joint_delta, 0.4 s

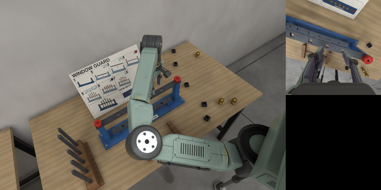R joints -42 109 74 101 68 101 117, 681 -99 238, 0 -1 -100, -2 -100 1, 56. Torso joints 595. Base. Camera 350 318 874, 43 -42 -80, -78 -62 -9

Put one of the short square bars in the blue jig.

R409507522448509499367500 B500500500
